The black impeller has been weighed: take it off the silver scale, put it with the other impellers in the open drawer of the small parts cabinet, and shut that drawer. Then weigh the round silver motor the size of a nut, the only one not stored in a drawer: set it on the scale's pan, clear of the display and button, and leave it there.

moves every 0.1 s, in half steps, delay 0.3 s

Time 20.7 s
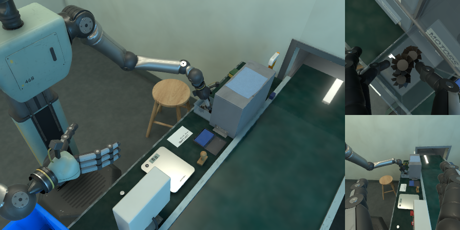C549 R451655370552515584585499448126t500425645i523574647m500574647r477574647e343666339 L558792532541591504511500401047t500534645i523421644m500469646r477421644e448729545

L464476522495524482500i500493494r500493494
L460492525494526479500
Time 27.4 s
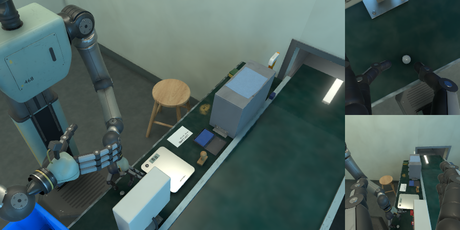C549 R451655369552515584585499448126t500425645i523574647m500574647r477574647e343666339 L450794405514591460406499465040t500530645i523400632m500472646r477400631e421743516

hold
L499498502
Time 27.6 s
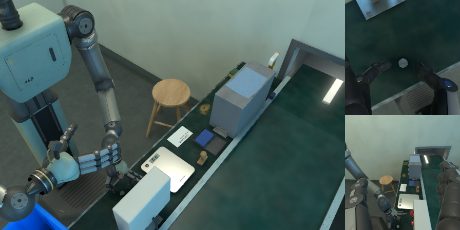C549 R450655369552515584585499448126t500425645i523574647m500574647r477574647e343666339 L449796403514590460406499465040t500530645i523400632m500472646r477400631e422743515

hold
hold
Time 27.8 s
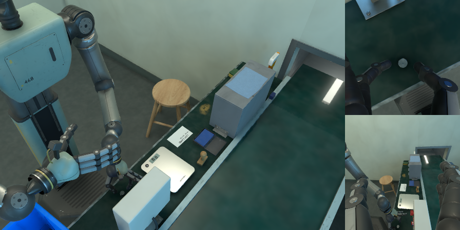C549 R450655369552515584585499448126t500425645i523574647m500574647r477574647e343666339 L449796403514590460406499465040t500530645i523400632m500472646r477400631e422743515

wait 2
L499502504t500497500i500497497m500503500r500497498
L499506504t500498500i500498498
L499508502t500495499i500499500m500508498r500500499
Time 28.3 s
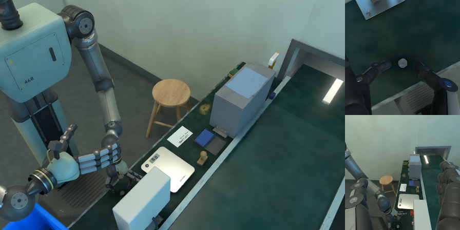C549 R450655369552515584585499448126t500425645i523574647m500574647r477574647e343666339 L449796403514590460406499465040t500530645i523400632m500472646r477400631e422743515

L500508500t500498500i500497497m500502500r500499499
L499510502t500498500i500497497m500503500
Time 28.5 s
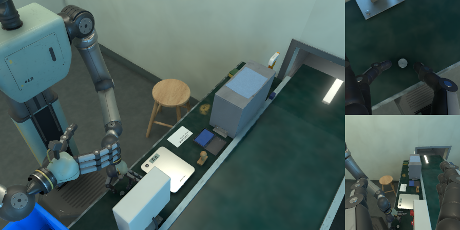C549 R450655369552515584585499448126t500425645i523574647m500574647r477574647e343666339 L449797403514590460406499465038t500529645i523400632m500473646r477399631e422743515

L499510502t500495499i500501501m500506499r500502502
L499508502t500500501i500498499m500499501r500499500
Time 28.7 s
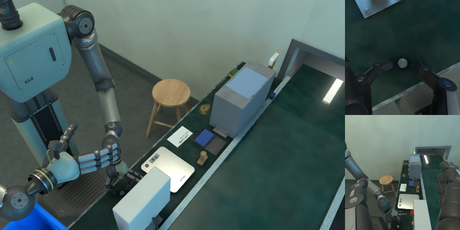C549 R450655369552515584585499448126t500425645i523574647m500574647r477574647e343666339 L449798403514590460406499465033t500527644i523401632m500477646r477399630e422743515

L499508502498500499500
L497508501t500502501
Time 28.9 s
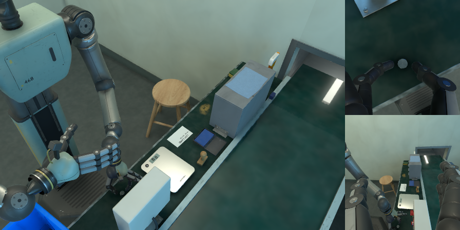C549 R450655369552515584585499448126t500425645i523574647m500574647r477574647e343666339 L449799403514590460406499465032t500526645i523399630m500477646r477398629e422743515

L497508501
L499506502i500498498m500499500
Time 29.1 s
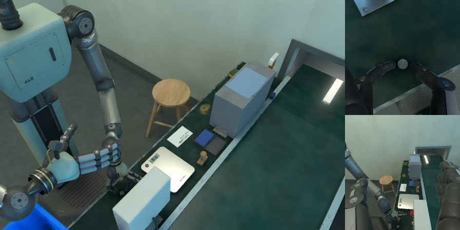C549 R450655369552515584585499448126t500425645i523574647m500574647r477574647e343666339 L449800403514590459406499465028t500525645i523398630m500479646r477398630e423743515

L501506503
L499506502
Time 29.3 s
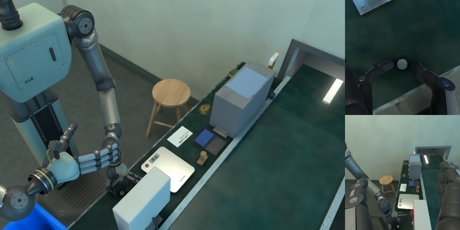C549 R450655369552515584585499448126t500425645i523574647m500574647r477574647e343666339 L449801403514590459406499465032t500526645i523399631m500476647r477398630e423743516

L499506502
L499506502
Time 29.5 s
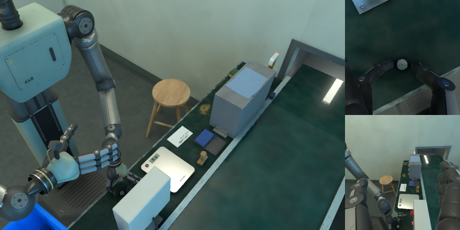C549 R450655369552515584585499448126t500425645i523574647m500574647r477574647e343666339 L449802403514590459406499465033t500526645i523399631m500476647r477399630e423743516

L499498502
hold
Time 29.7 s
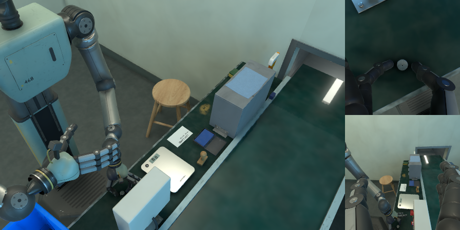C549 R450655369552515584585499448126t500425645i523574647m500574647r477574647e343666339 L449803403514590459406499465033t500526645i523399631m500476647r477399630e423743516

hold
hold
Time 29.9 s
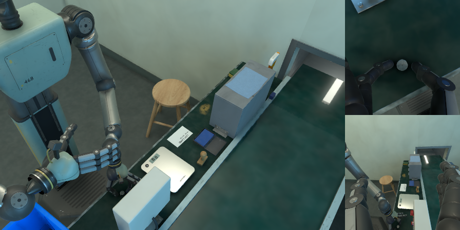C549 R450655370552515584585499448126t500425645i523574647m500574647r477574647e343666339 L449803403514590459406499465033t500526645i523399631m500476647r477399630e423743516

hold
hold
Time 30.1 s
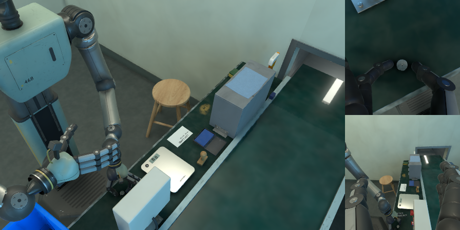C549 R450655369552515584585499448126t500425645i523574647m500574647r477574647e343666339 L449803403514590459406499465033t500526645i523399631m500476647r477399630e423743516

Lt500498500i500498498m500502500
Lt500494500m500505500
L501500503m500505500
Lt500494500i500498498m500505500
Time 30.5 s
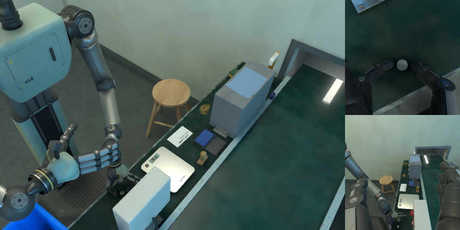C549 R450655369552515584585499448126t500425645i523574647m500574647r477574647e343666339 L449803403514590459406499465033t500526645i523399631m500476647r477399630e423743516

Lt500494500m500505500
Lt500494500m500505500
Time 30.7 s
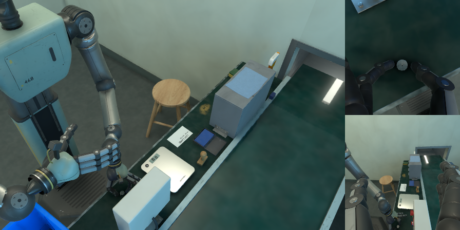C549 R450655369552515584585499448126t500425645i523574647m500574647r477574647e343666339 L449803403514590459406499465028t500524645i523399631m500478647r477399630e423743516

Lt500494500m500505500
Lt500498499m500502499
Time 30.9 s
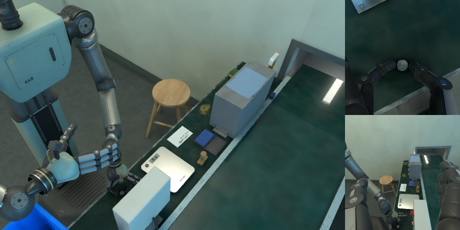C549 R450655369552515584585499448126t500425645i523574647m500574647r477574647e343666339 L449803403514590459406499465022t500521645i523400631m500481647r477399630e423743516

Lt500496498i500499499m500507497r500501500
Lt500496498i500502501m500508497r500503503
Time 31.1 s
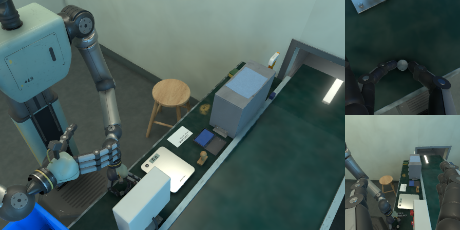C549 R450655369552515584585499448126t500425645i523574647m500574647r477574647e343666339 L449803403514590459406499465019t500519645i523400632m500483647r477399630e423743516

L499498502t500495498i500503503r500505504
L501488504i500503503r500504503
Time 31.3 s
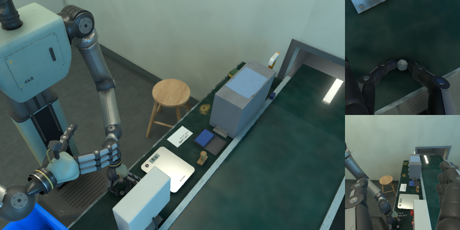C549 R450655369552515584585499448126t500425645i523574647m500574647r477574647e343666339 L449803403514590459406499465018t500518646i523400632m500483647r477399630e423743516

L501472503m500506498
L503456503t500496499m500505499r500503502
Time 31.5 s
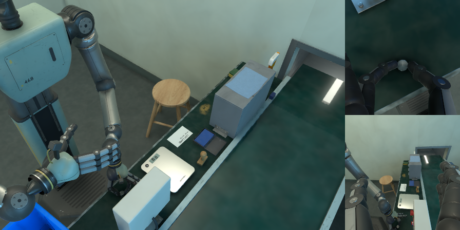C549 R450655369552515584585499448126t500425645i523574647m500574647r477574647e343666339 L449803403514590459406499465017t500518645i523403634m500484646r477402633e423743516

L505450504r500503502
L504456506r500503502
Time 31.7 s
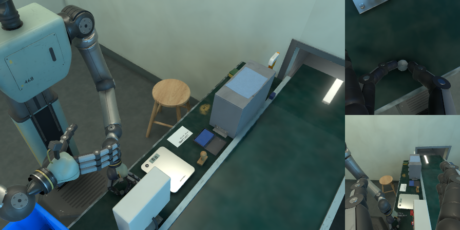C549 R451655369552515584585499448126t500425645i523574647m500574647r477574647e343666339 L449801403514590459406499465017t500518645i523404635m500484647r477405635e423743516

L503470505m500506498r500503502
L501484503
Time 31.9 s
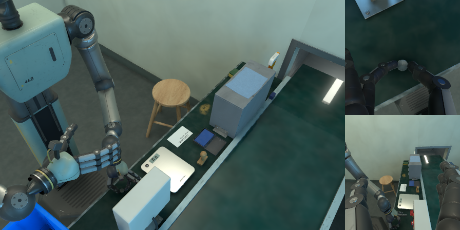C549 R451655369552515584585499448126t500425645i523574647m500574647r477574647e343666339 L449796403514590459406499465017t500518645i523406637m500484647r477406636e422743516

hold
hold
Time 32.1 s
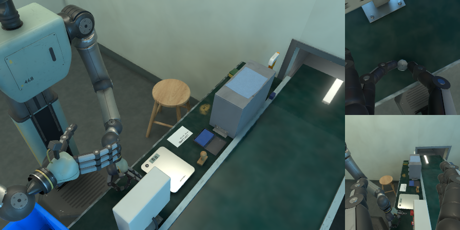C549 R450655369552515584585499448126t500425645i523574647m500574647r477574647e343666339 L450792404514590459406499465017t500518645i523406637m500483647r477408637e420744515

hold
hold
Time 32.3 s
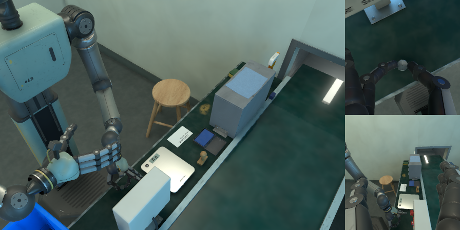C549 R450655369552515584585499448126t500425645i523574647m500574647r477574647e343666339 L450791404514590459406499465017t500518645i523406637m500483647r477409638e419744515

L513494513500496500500
L529490526500490500500
L550484546500482500500
L568480557502478501500
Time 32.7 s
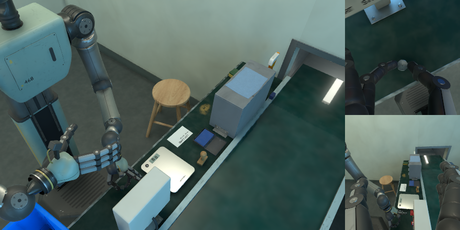C549 R450655369552515584585499448126t500425645i523574647m500574647r477574647e343666339 L450791404514590459406499465017t500518645i523407637m500483647r477409638e419744515

L579480561503476499500e497500510
L585482561503474499500e504500506
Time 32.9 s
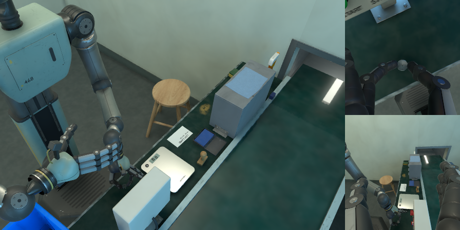C549 R450655369552515584585499448126t500425645i523574647m500574647r477574647e343666339 L453790406516590460408499462017t500518645i523407637m500483647r477409638e418744516

L594488555503474499500
L595496549503474499500
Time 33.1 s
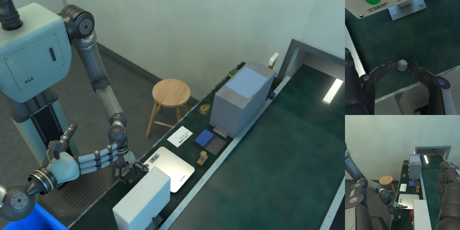C549 R450655369552515584585499448126t500425645i523574647m500574647r477574647e343666339 L461788412519590461411499454017t500518645i523407637m500483647r477409638e416744518

L599502544503474499500
L599506538501476498500
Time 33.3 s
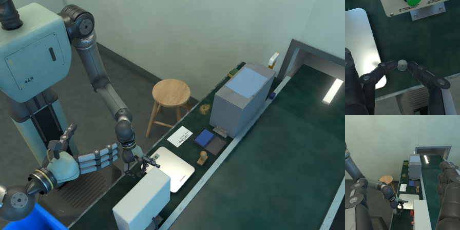C549 R450655369552515584585499448126t500425645i523574647m500574647r477574647e343666339 L468787417522591464415500448017t500518645i523407637m500483647r477409638e416744519

L588508532501480498500
L575512528503482499500
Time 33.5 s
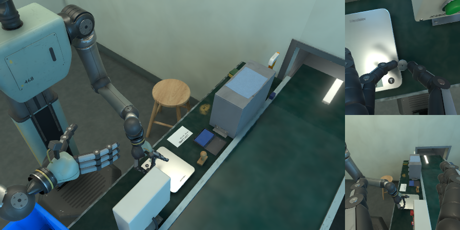C549 R450655369552515584585499448126t500425645i523574647m500574647r477574647e343666339 L478786423525591467420500440017t500518645i523407637m500483647r477409638e418744518

L546526519500488500500
L520538511e526494510
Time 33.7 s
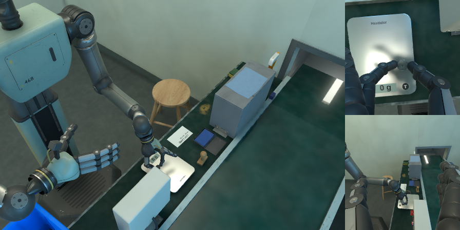C549 R451655369552515584585499448126t500425645i523574647m500574647r477574647e343666339 L491787429529591471428501431017t500518645i523407637m500483647r477409638e421744517

L504536506501498498500e523494514
L501526503e515496507
